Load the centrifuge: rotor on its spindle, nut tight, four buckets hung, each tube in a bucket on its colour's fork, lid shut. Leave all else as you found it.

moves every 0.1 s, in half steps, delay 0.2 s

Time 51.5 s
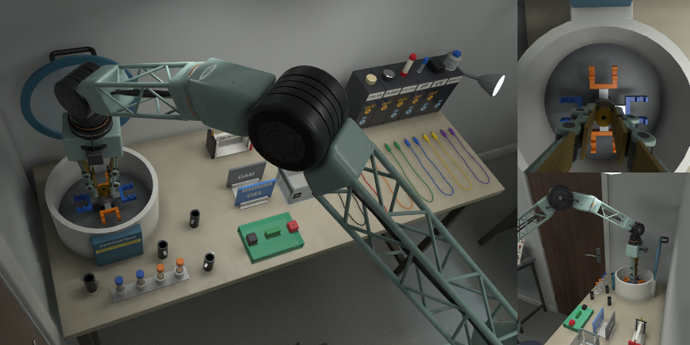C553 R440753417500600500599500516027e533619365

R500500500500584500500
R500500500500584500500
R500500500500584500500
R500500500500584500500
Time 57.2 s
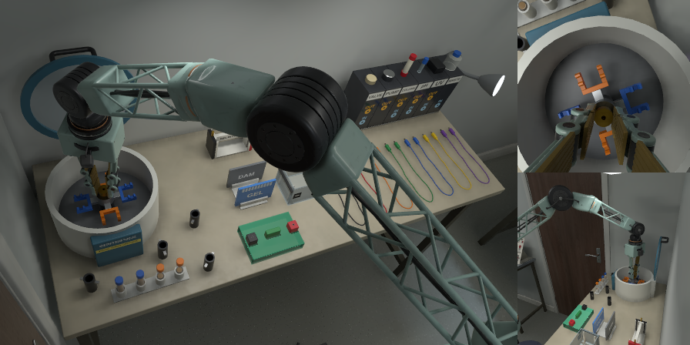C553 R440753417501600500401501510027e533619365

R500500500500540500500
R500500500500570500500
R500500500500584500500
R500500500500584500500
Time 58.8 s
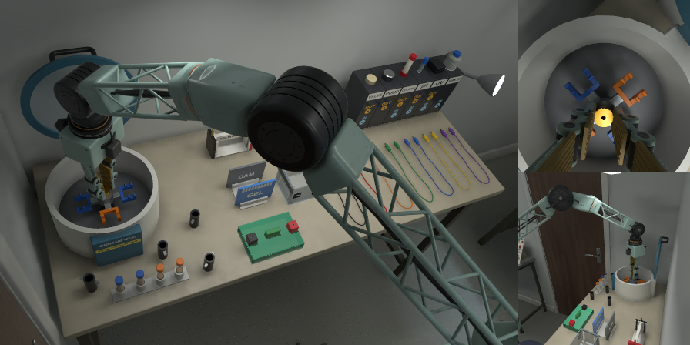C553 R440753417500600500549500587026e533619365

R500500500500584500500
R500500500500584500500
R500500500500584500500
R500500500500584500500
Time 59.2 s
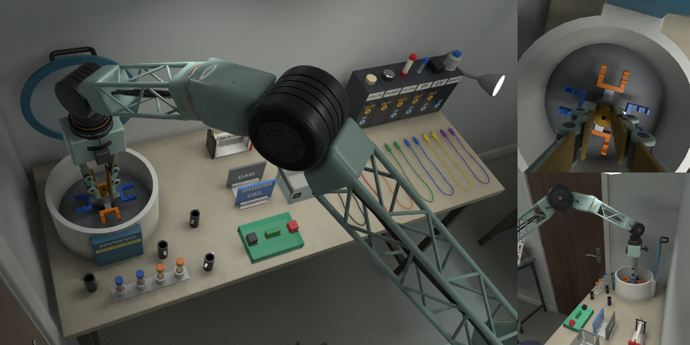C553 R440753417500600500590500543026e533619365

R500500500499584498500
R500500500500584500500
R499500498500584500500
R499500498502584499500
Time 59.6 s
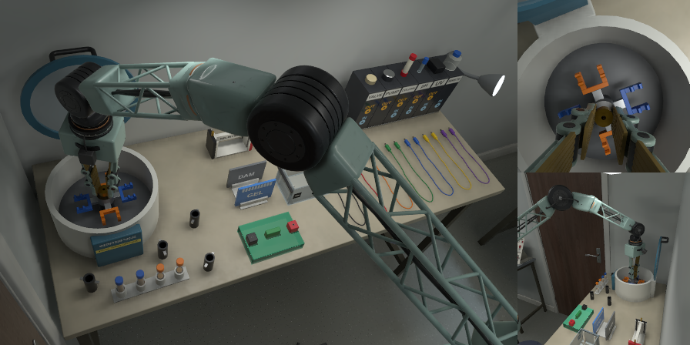C553 R440753417500600500598500483026e533619365

R499500498499584498500
R500500500500584500500
R500500500500584500500
R500500500500584500500
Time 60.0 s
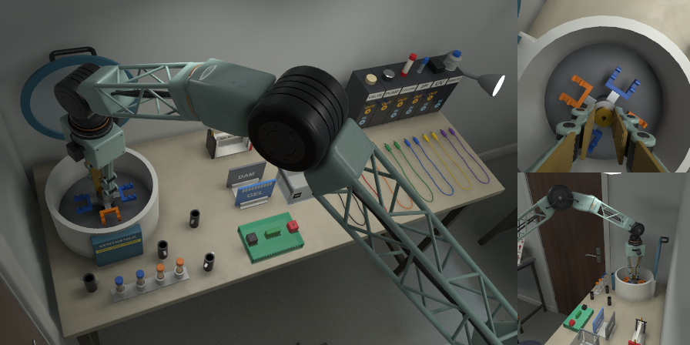C553 R440753417500600500570500429026e533619365

R500500500500584500500
R500500500500584500500
R500500500500584500500
R500500500500570500500
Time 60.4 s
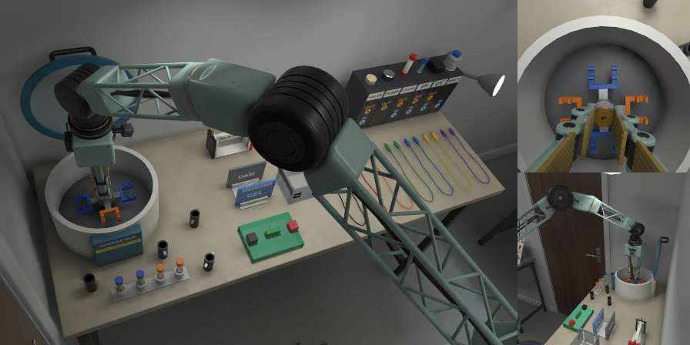C553 R440753417500600500516500401026e533619365

R500500500500540500500
hold
hold
R500500500500500500511
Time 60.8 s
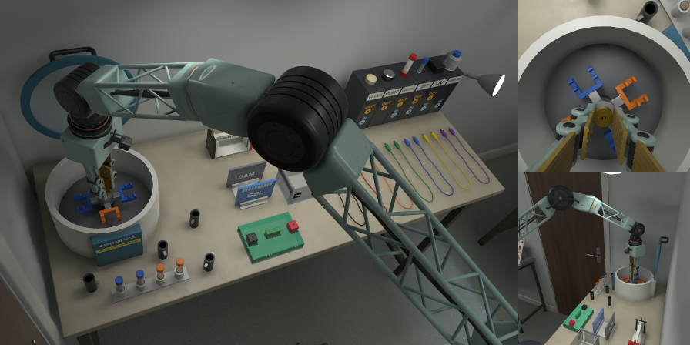C553 R440753417500600500468500405026e533619365

hold
hold
hold
R500500500500496500500
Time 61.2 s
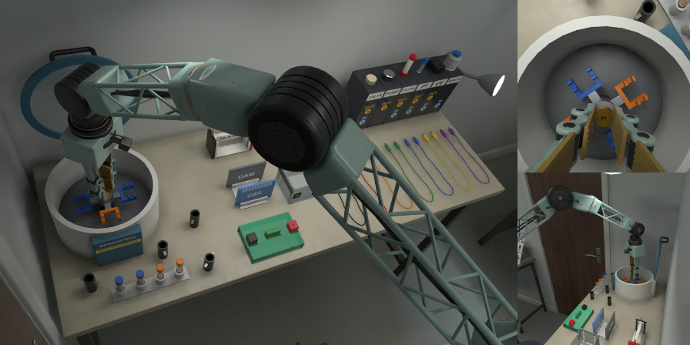C553 R440753417500600500467500405028e533619365

R500500500500472500500
R500500500500440500500
R500500500500420500500
R500500500500416500500
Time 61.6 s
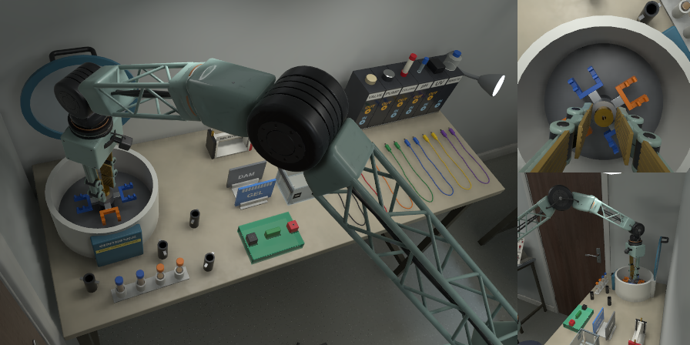C553 R440753417500600500475500403037e533619365

R500500500500416500500
R500500500500416500500
R500500500498416501500
R500500500498416501500
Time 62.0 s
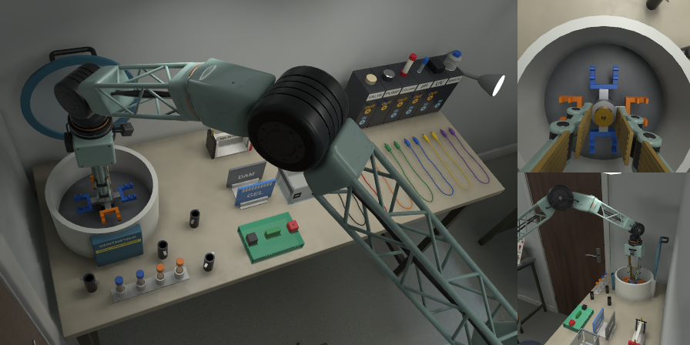C553 R440753417500600500534500406037e533619365

R500500500500416500500
R500500500500416500500
R500500500500416500500
R500500500500416500500
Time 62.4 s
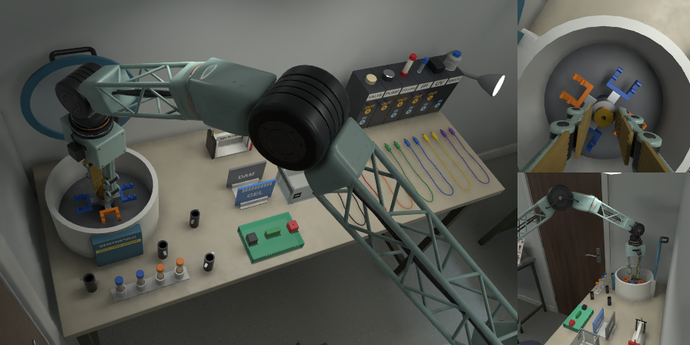C553 R440753417500600500582500443037e533619365

R499500498500416500500
R500500500500416500500
R501500502500416500500
R500500500500416500500
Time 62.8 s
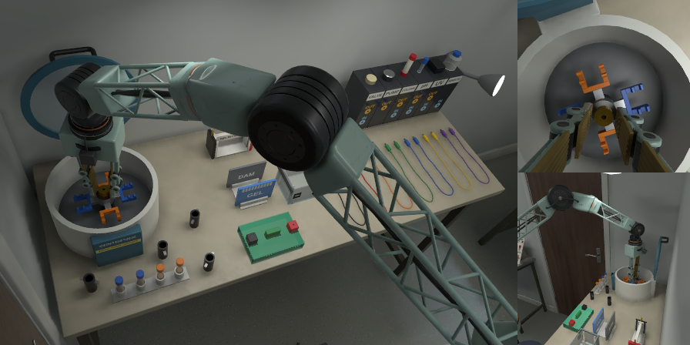C553 R440753417500600500600500502037e533619365

R500500500500416500500
R500500500500418500500
R500500500500418500500
R500500500500416500500
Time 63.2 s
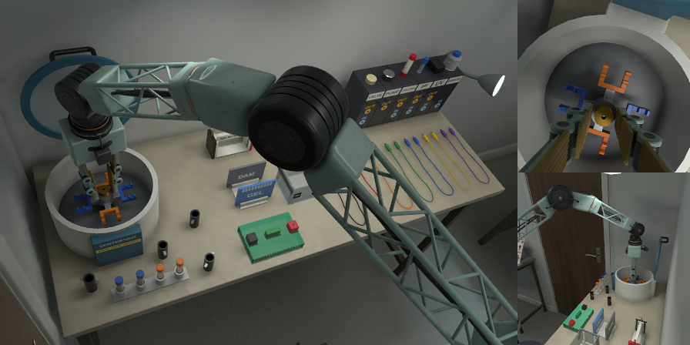C553 R440753417500600500580500560037e533619365

R500500500500416500500
R500500500500416500500
R500500500500416500500
R500500500500416500500
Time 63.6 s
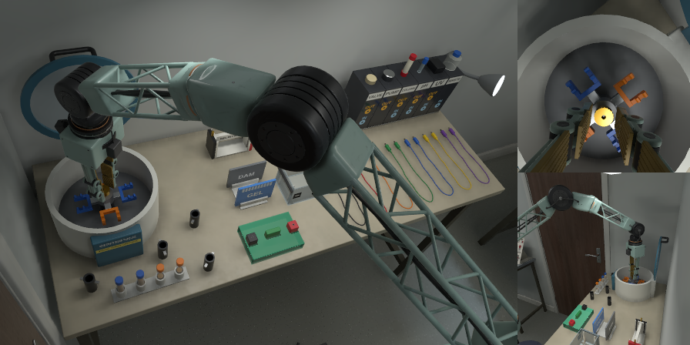C553 R440753417500600500531500595037e533619365

R500500500500416500500
R498500501500416500500
R498500501500416500500
R500500500500416500500
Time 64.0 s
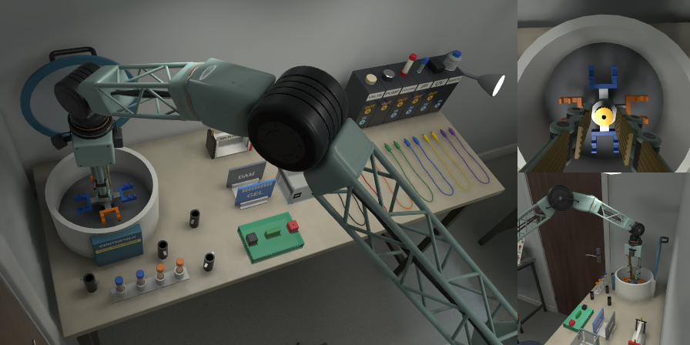C553 R440753417500600500470500595037e533619365

R502500499498416501500
R500500500498416501500
R500500500500416500500
R500500500500418500500
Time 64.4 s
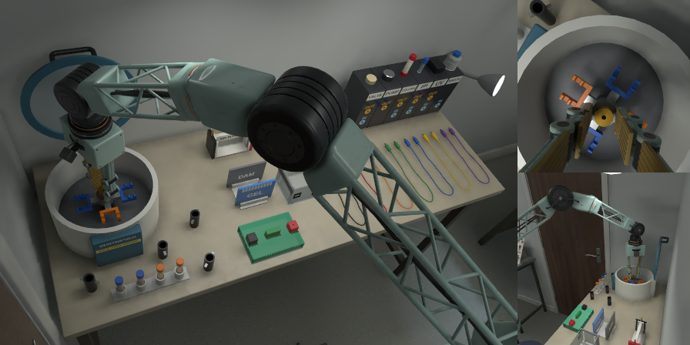C553 R440753417500600500420500560037e533619365

R500500500500418500500
R500500500500416500500
R499500498500416500500
R500500500500416500500
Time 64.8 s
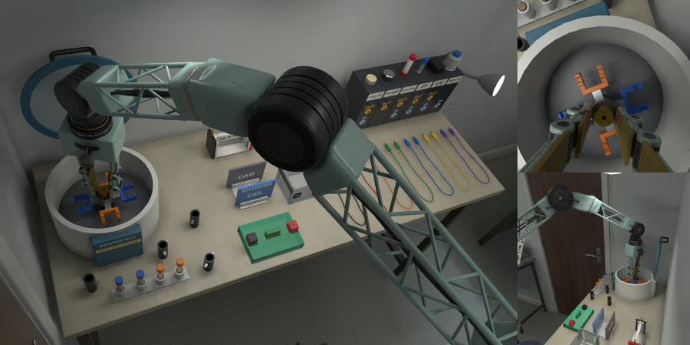C553 R440753417500600500400500503037e533619365

R501500502500416500500
R500500500498424501480
R500500500498454501500
R500500500500484500500
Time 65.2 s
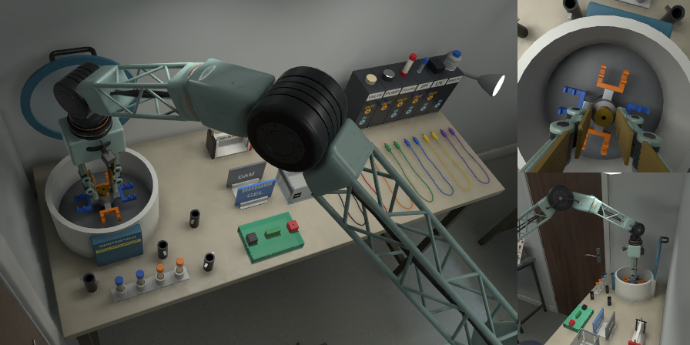C553 R440753417501600500417501444037e533619365

hold
hold
hold
hold
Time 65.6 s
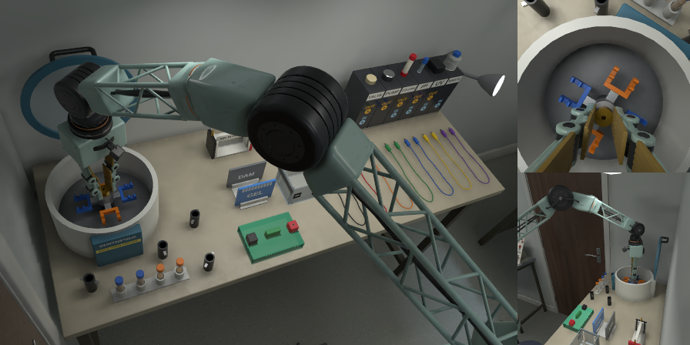C553 R440753417500600500431500428026e533619365

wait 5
R500502500500534500500
R499502498500568500500
R500502500502584499500
R499502498502584499500
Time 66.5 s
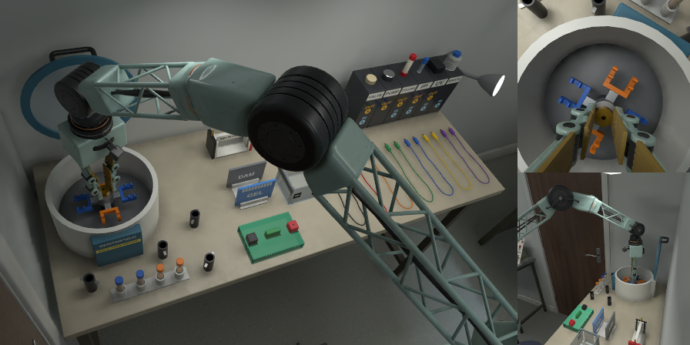C553 R440753417500600499424500435026e533619365

R500502500500584500500
R500502500500584500500
R500502500500584500500
R500502500500584500500
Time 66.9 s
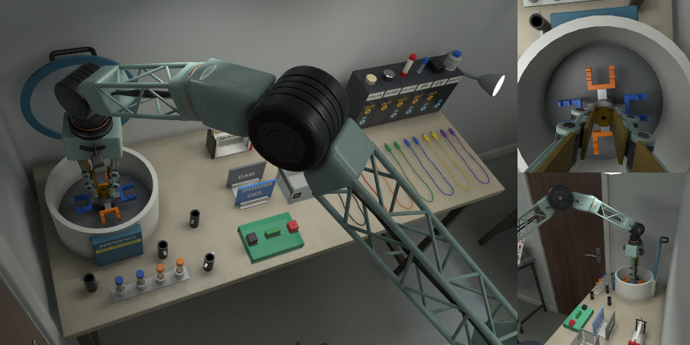C553 R440753417500600500400500491026e533619365

R500502500500584500500
R502502499499584498500
R502502499500584500500
R502502499500584500500
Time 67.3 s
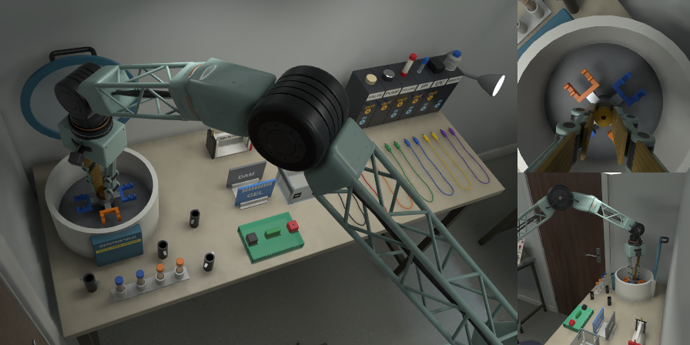C553 R440753417500600500414500550026e533619365

R502502499499584498500
R502502499499584498500
R502502499499584498500
R502502499499584498500
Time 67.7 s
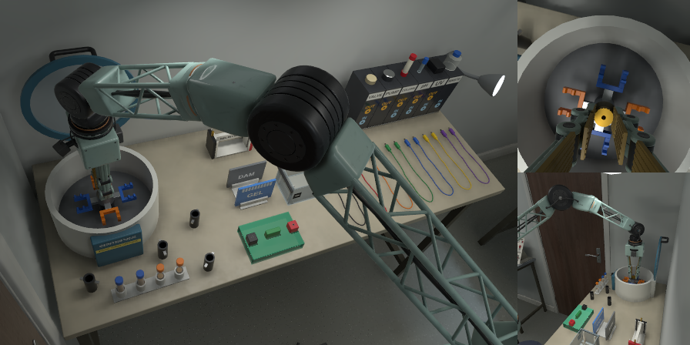C553 R440753417500600500459500591026e533619365

R502502499499584498500
R502502499500584500500
R502502499500584500500
R502500499499584498500
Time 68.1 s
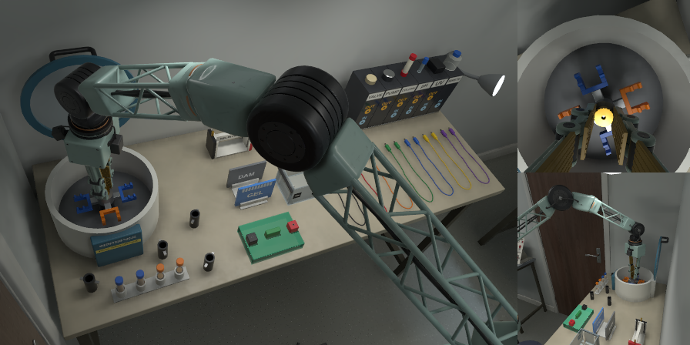C553 R440753417500600500519500598026e533619365

R502500499499584498500
R502500499500584500500
R502500499500584500500
R500500497499584498500
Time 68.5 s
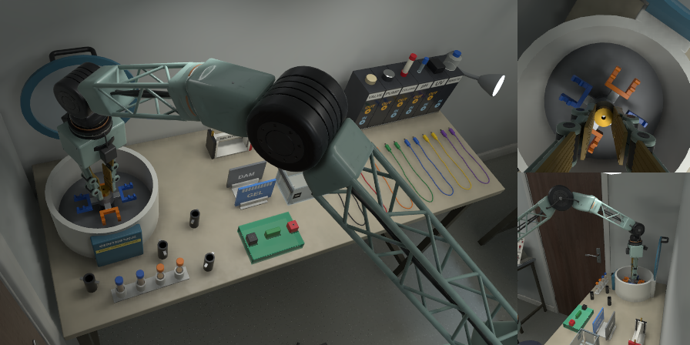C553 R440754417501600500573500569026e533619365

R500500497499584498500
R502500499500584500500
R502500499500584500500
R502500499500584500500
